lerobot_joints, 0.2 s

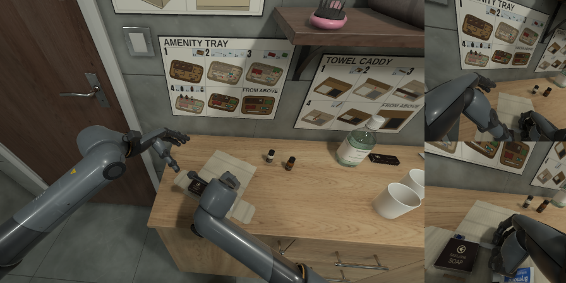R joints 14 14 -58 108 -18 -92 104, 476 23 801, 16 30 -94, 81 -59 -5, 1, tips 17 32 107, 24 53 109, 6 45 65, -13 42 58. L joints -1 53 -10 136 56 -54 59, 498 143 960, 0 -71 -71, -100 0 1, 96, tips 17 13 122, 29 -106 123, 6 -107 125, -18 -107 121. Torso joints 630. Base. Camera 130 8 1387, 70 7 -71, 10 -100 0
{"right_j1.pos": 14.5, "right_j2.pos": 13.6, "right_j3.pos": -57.7, "right_j4.pos": 108.0, "right_j5.pos": -17.6, "right_j6.pos": -91.8, "right_j7.pos": 103.7, "right_grip.pos": 1, "right_thumb_x.pos": 17.3, "right_thumb_y.pos": 31.5, "right_thumb_z.pos": 107.3, "right_index_x.pos": 24.5, "right_index_y.pos": 53.3, "right_index_z.pos": 108.8, "right_middle_x.pos": 5.6, "right_middle_y.pos": 44.9, "right_middle_z.pos": 65.1, "right_ring_x.pos": -13.4, "right_ring_y.pos": 41.9, "right_ring_z.pos": 58.1, "left_j1.pos": -1.0, "left_j2.pos": 53.0, "left_j3.pos": -10.3, "left_j4.pos": 135.8, "left_j5.pos": 56.0, "left_j6.pos": -53.5, "left_j7.pos": 59.0, "left_grip.pos": 100, "left_thumb_x.pos": 16.9, "left_thumb_y.pos": 12.7, "left_thumb_z.pos": 121.9, "left_index_x.pos": 29.1, "left_index_y.pos": -106.0, "left_index_z.pos": 123.5, "left_middle_x.pos": 5.6, "left_middle_y.pos": -106.9, "left_middle_z.pos": 124.6, "left_ring_x.pos": -18.0, "left_ring_y.pos": -107.0, "left_ring_z.pos": 121.0, "t1.pos": 629.8, "forward.pos": 0.0, "left.pos": 0.0, "turn_left.pos": 0.0}

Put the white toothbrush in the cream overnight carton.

{"right_j1.pos": 14.5, "right_j2.pos": 13.5, "right_j3.pos": -57.7, "right_j4.pos": 107.9, "right_j5.pos": -17.5, "right_j6.pos": -91.8, "right_j7.pos": 103.7, "right_grip.pos": 0, "right_thumb_x.pos": 17.3, "right_thumb_y.pos": 33.5, "right_thumb_z.pos": 106.3, "right_index_x.pos": 24.5, "right_index_y.pos": 51.3, "right_index_z.pos": 107.8, "right_middle_x.pos": 5.6, "right_middle_y.pos": 45.0, "right_middle_z.pos": 64.8, "right_ring_x.pos": -13.5, "right_ring_y.pos": 42.4, "right_ring_z.pos": 56.8, "left_j1.pos": -0.9, "left_j2.pos": 53.0, "left_j3.pos": -10.3, "left_j4.pos": 135.8, "left_j5.pos": 56.1, "left_j6.pos": -53.6, "left_j7.pos": 59.0, "left_grip.pos": 100, "left_thumb_x.pos": 16.8, "left_thumb_y.pos": 12.6, "left_thumb_z.pos": 122.0, "left_index_x.pos": 29.1, "left_index_y.pos": -105.9, "left_index_z.pos": 123.5, "left_middle_x.pos": 5.6, "left_middle_y.pos": -106.9, "left_middle_z.pos": 124.6, "left_ring_x.pos": -18.0, "left_ring_y.pos": -107.0, "left_ring_z.pos": 121.0, "t1.pos": 629.6, "forward.pos": 0.0, "left.pos": 0.0, "turn_left.pos": 0.0}
